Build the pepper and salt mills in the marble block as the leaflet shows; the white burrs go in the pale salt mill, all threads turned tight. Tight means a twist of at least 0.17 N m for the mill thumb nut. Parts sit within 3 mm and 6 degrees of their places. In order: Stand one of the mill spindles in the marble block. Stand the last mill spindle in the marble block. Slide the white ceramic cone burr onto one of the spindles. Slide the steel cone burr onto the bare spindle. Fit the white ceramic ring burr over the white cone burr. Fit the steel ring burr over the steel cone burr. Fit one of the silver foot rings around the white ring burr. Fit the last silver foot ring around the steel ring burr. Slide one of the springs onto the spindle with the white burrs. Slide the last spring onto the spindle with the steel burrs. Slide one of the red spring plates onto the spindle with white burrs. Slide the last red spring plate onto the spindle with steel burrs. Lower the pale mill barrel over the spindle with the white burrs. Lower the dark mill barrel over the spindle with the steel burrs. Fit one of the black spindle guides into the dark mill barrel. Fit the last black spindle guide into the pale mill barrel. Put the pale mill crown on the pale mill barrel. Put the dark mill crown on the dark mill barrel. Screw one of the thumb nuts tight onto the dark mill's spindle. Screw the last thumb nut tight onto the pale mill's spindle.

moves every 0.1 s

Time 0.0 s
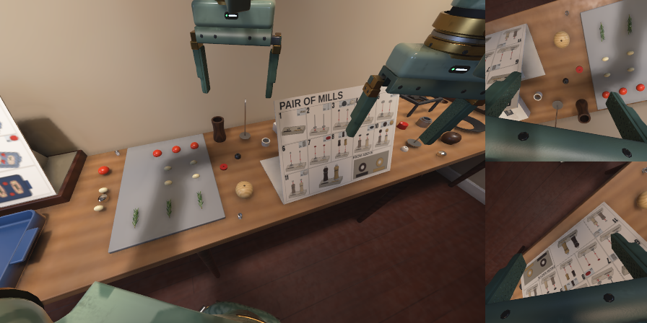C548 R561549308500600500401500515110e614508261 L495540330500600500401500515110e429497305 E512547

hold
R500500499 L500499499
R499500499500501502500
R497501498499502504500
R495501496498503506500e504503497
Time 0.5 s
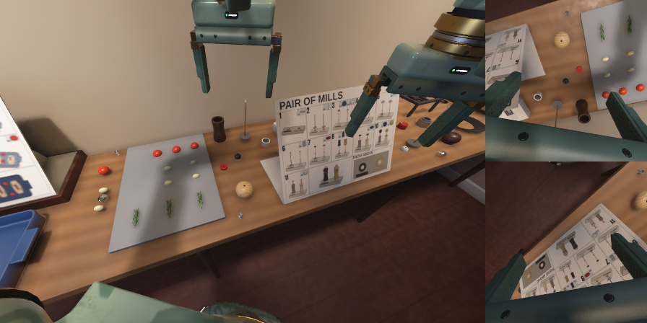C548 R561550308497600499401497517110e615509261 L495540330500600500401500515110e429497305 E512547

R493502494498504509500e506504495 L500500500
R491502493497505512500e508507494
R489501492496507515500e510509492
R487500492495509517500e511511491
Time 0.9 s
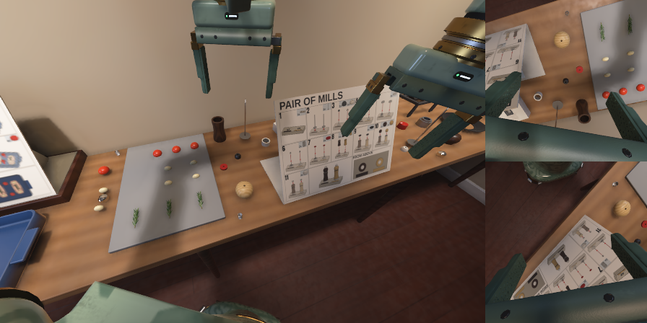C548 R556551305477597495406479527110e618511258 L495540330500600500401500515110e429497305 E512547

R485497491493511520500e512513490
R483493490491513522500e514516488
R482488491490515525500e514516486
R483483492488518527500e515517483
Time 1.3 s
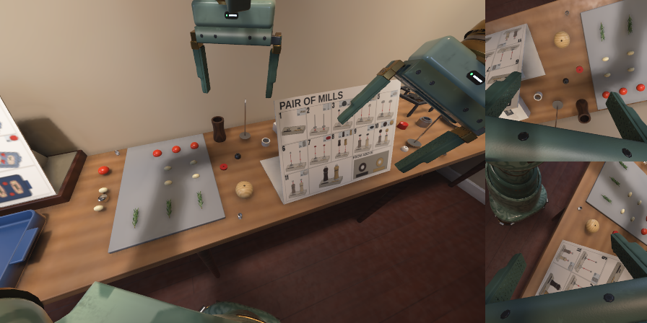C548 R549547301444582491425455549110e624517253 L495540330500600500401500515110e429497305 E512547

R485477495486520529500e515518481
R487470497483522532500e515519478
R492464501480524534500e514519476
R500459506477525535500e513519474
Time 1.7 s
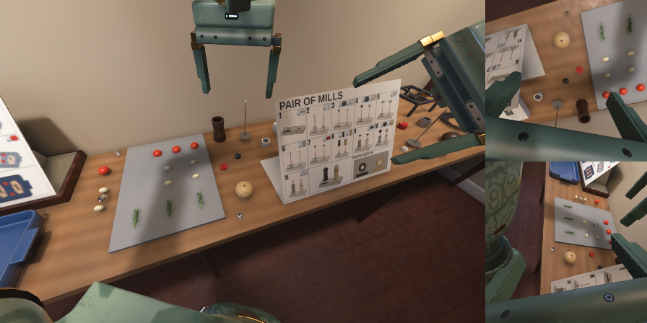C548 R544534301411546498472449582110e630525244 L495540330500600500401500515110e429497305 E512547

R509455511474526536500e512519472
R520454516472526538500e511518470
R532455521469526540500
R543459525467526541500
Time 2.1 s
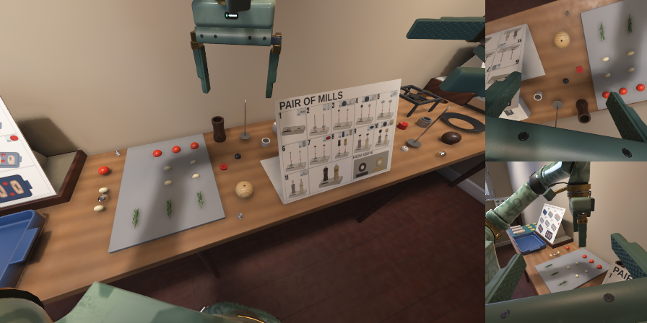C548 R555514309404497527527492596110e635532232 L495540330500600500401500515110e429497305 E512547

R554467526465525542500
R564476526464524544500
R572487524464523545500
R577499520464521546500
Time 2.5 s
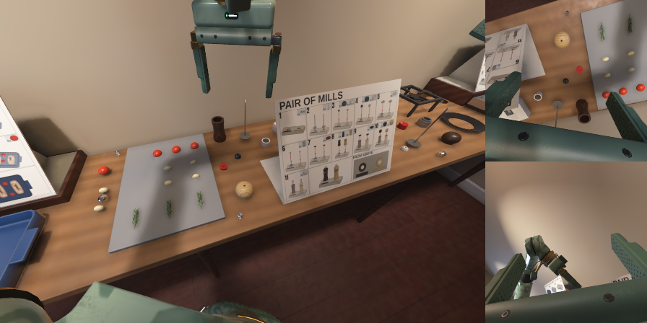C548 R583506320433469567539563567110e637537216 L495540330500600500401500515110e429497305 E512547

R579511514465520546500
R578522507466520546500
R573532499467519546500
R567540491469518546500
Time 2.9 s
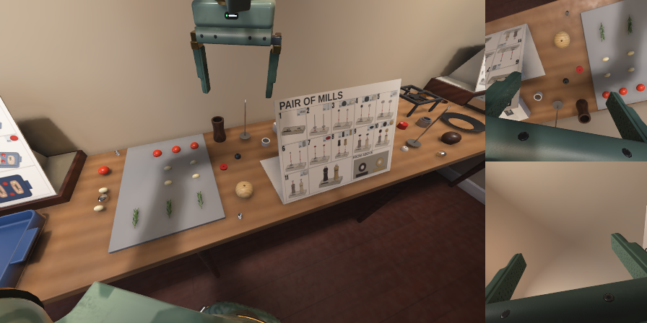C548 R611515323471477593500597523110e635539201 L495540330500600500401500515110e429497305 E512547

R559544484471517544500
R549548478473517542500
R538548472475516540500e489495471
R529545468477515537500e489496475
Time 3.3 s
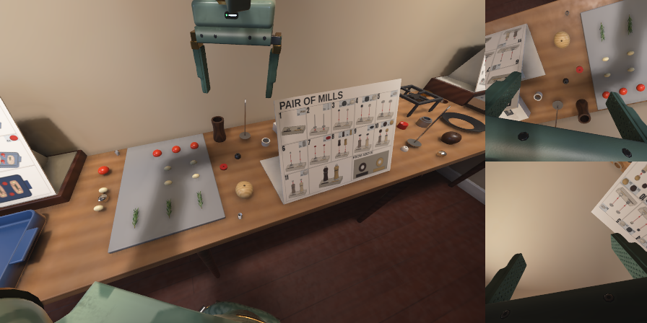C548 R635538312503514599436576491110e631537187 L495540330500600500401500515110e429497305 E512547

R520543467479514534500
R513539467481514532500
R506534467482512529500
R501529469484511526500e491493486
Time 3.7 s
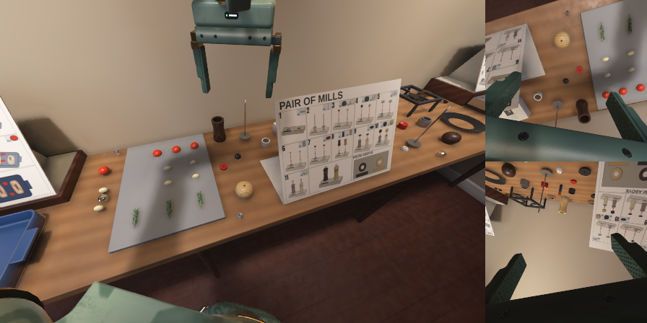C548 R640554298508544589407536491110e626533178 L495540330500600500401500515110e429497305 E512547

R498524471486510522500e491494486
R497519474488508519500e492494489
R495515478490506516500e493495490
R495511483492505513500
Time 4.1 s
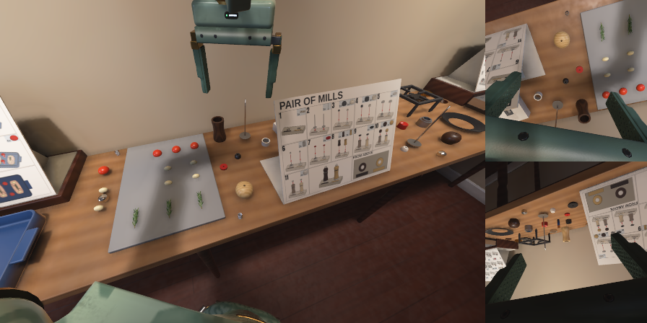C548 R639562287504560580400508499110e623531172 L495540330500600500401500515110e429497305 E512547

R495508487494504509500
R497505491496503506500
R498502495
hold
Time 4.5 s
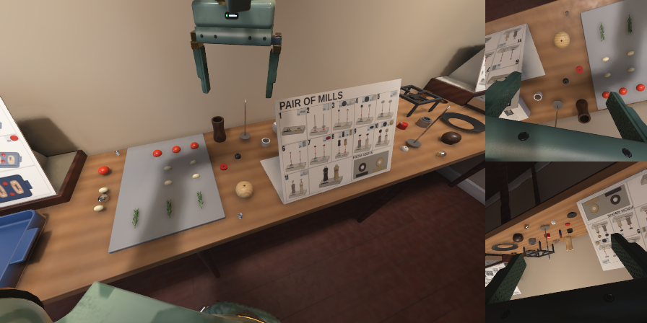C548 R637564284503564577400500503110e621529171 L495540330500600500401500515110e429497305 E512547

R500500500500500500500
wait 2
L500500501502501500460
L500501503504502499460
L500502506506504498460
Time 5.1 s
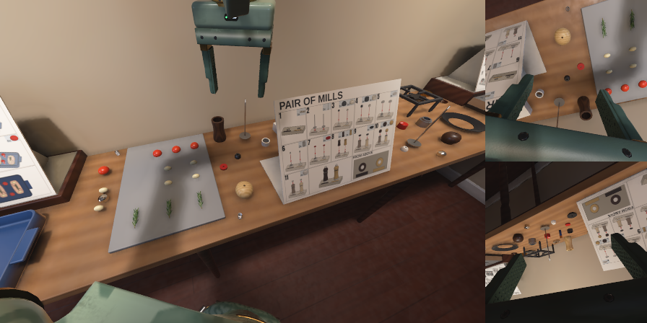C548 R638564284503564577400500503110e621529171 L496541331501600504401500517070e428497305 E512547

L501504509509507498469
L501505511512508498500
L502505512513509497500
L502504513514510495500
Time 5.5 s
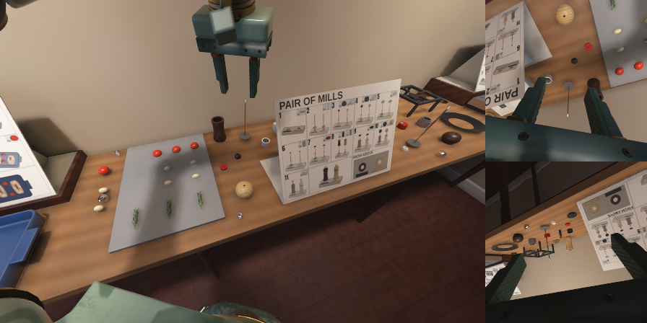C548 R638564284502564577400500503110e621529171 L496543336506598521404500529050e425501307 E512547

L502504513514509495500
L502504511512508495500
L503503509510507496500
L502502506507505497500
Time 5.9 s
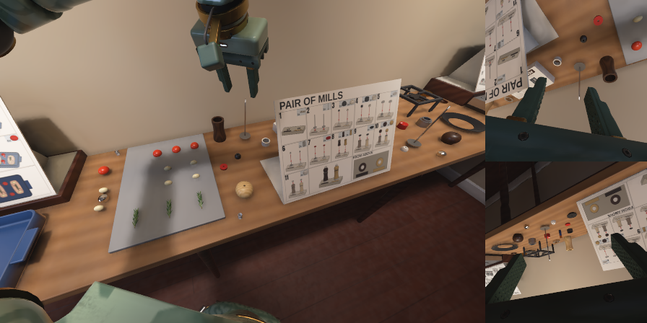C548 R638564284502564577400500503110e621529171 L497544341515592536408500540050e420507309 E512547

L501501504504503498500
L500500502502502499500
hold
hold
hold
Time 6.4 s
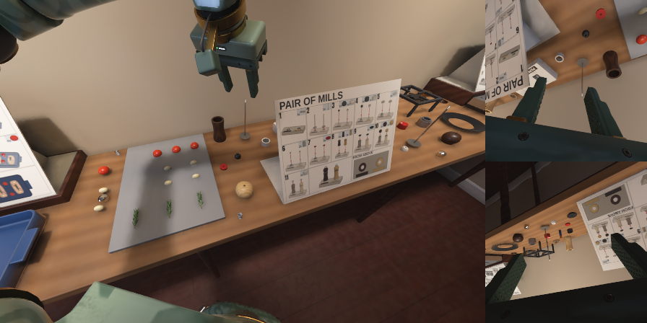C548 R638564284503564577400500503110e621529171 L498545342518591538409500542050e418509309 E512547

B501498502
B504494506
B508488512
B512481519
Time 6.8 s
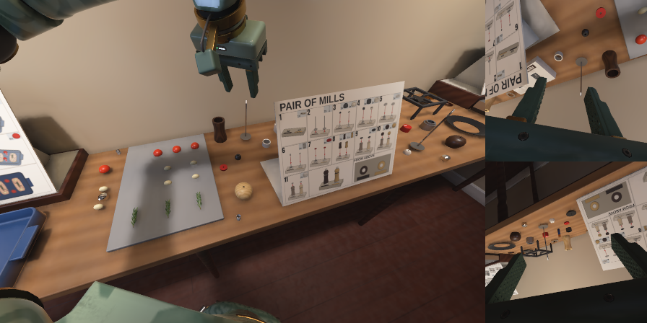C548 R638564284503564577400501503110e620529169 L498545342518591538409500542050e418509309 E512547

B516475526
B520470532
B524465536
B527460541
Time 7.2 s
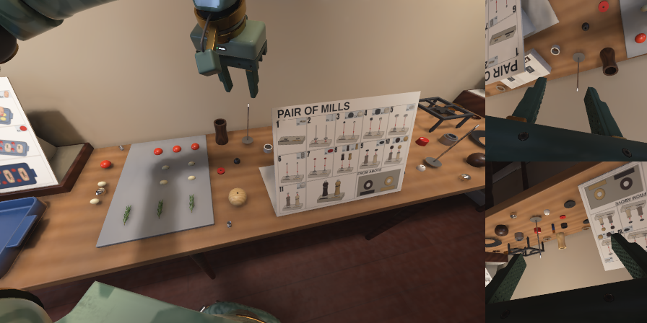C548 R638564284503564577400500503110e618529168 L498545342518591538409500542050e418509309 E512547

B529457544
B531455547
B532454548
B532454549
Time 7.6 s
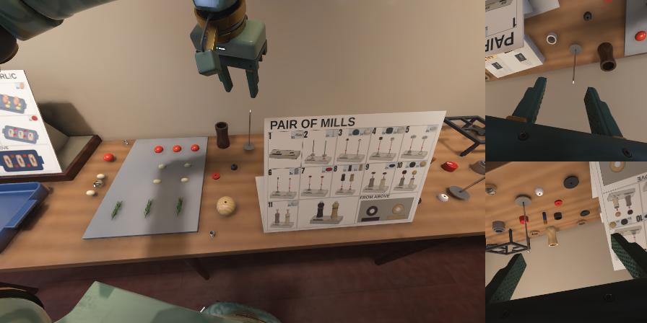C548 R638564284503564577400500503110e617529167 L498545342518591538409500542050e417509309 E512547

B532454549
B531455546
B529457544
B527460541
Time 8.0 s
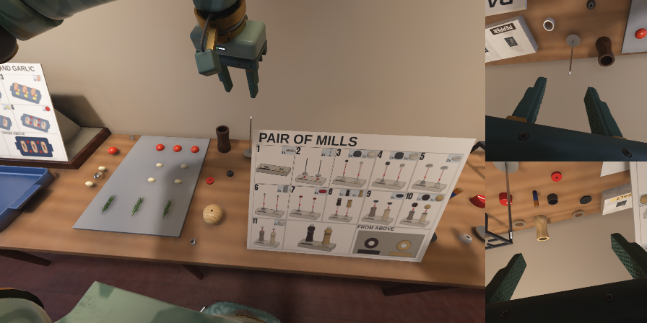C548 R637565284502564577400500503110e618529168 L497545342517591538409500542050e417509309 E512547

B524464537
B521469532
B517475526
B513481520
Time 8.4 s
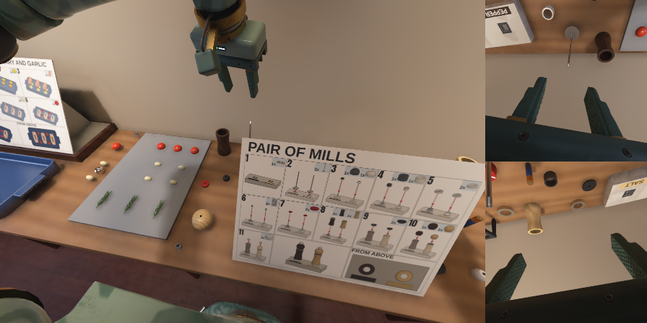C548 R637565284502564577400500503110e619529169 L497545341517591538409500542050e417509309 E512547

B508487513
B504493506
hold
hold
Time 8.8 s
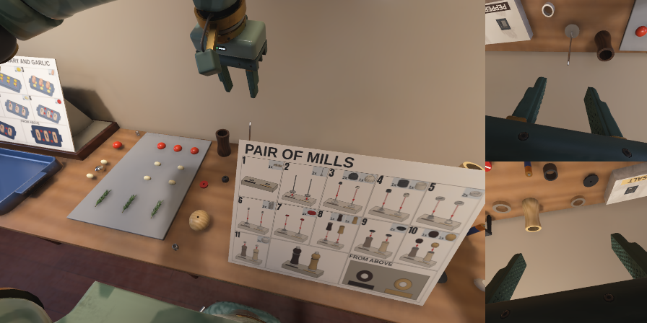C548 R638564284502564577400500503110e621529171 L498545342518591538409500542050e418509309 E512547

hold
hold
hold
R500503500e498492501 L500504500e500500499
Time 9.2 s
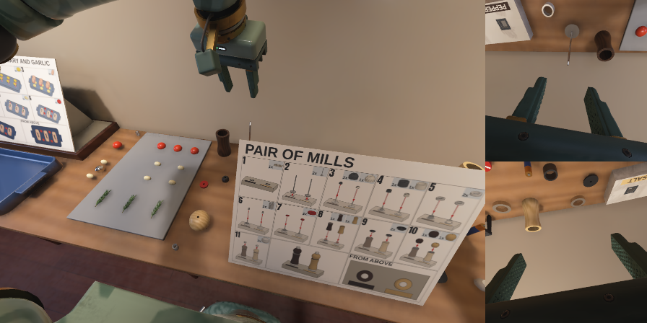C548 R638564284502564577400500503110e621529171 L498545342518591538409500542050e418509309 E512547

R500511500e495486503 L500512501e499502499
R500519501e494490505 L500519501e499507499
R500520501e493499505 L500520501e498510500
R500516499e493506503 L499516499e498510500
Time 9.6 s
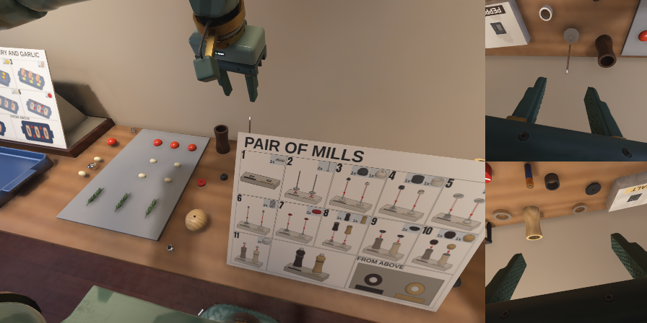C548 R637565281502564576400500503110e618518169 L497546339517591538409500542050e417504306 E512547

R500509498e495505500 L499508498e499503498
R499501498 L500500497
hold
hold
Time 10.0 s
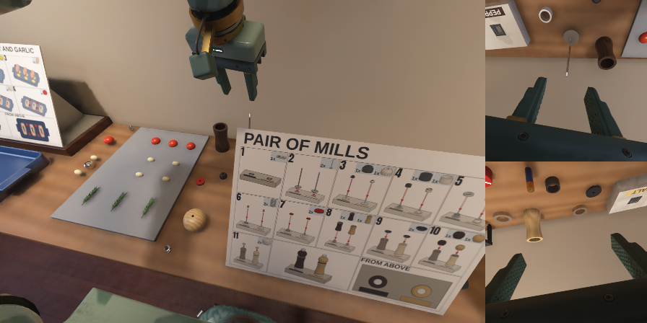C548 R637564280502564577400500503110e617517169 L497544338518591538409500542050e417502304 E512547

hold
hold
E492501
E470503
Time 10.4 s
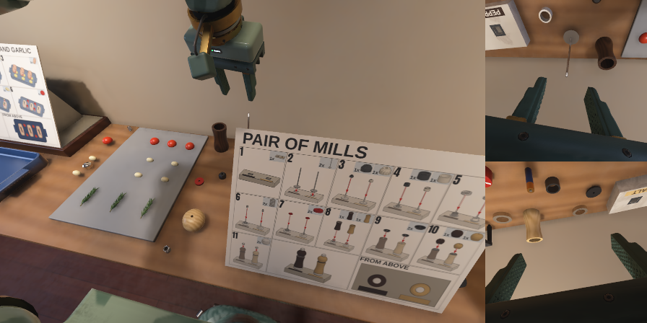C548 R636564282501564577400500501110e618517171 L495544338517591538409500541050e415502303 E511548

E437507
L499500500 E404511
E379513
E369514
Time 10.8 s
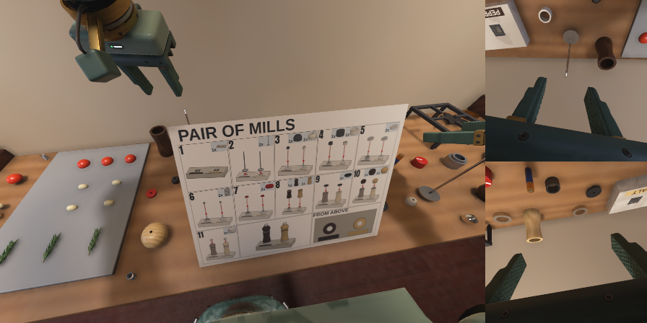C550 R611563325476564573405500468110e631516213 L459544330503591542400500508050e396502271 E492550

E374514
E395512
E429508
hold
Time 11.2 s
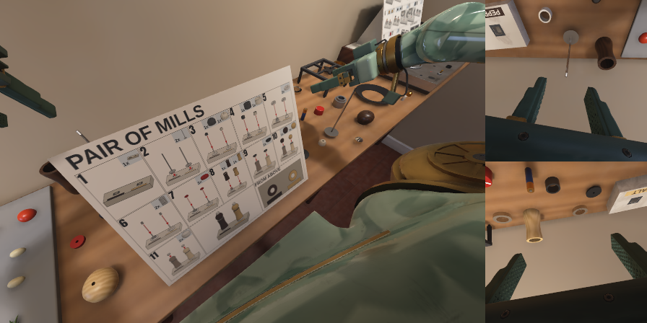C553 R551562367443564552433500426110e622515280 L416543299483591538409500459050e389501216 E463553

hold
hold
hold
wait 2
R501500500500500500460 L500500500
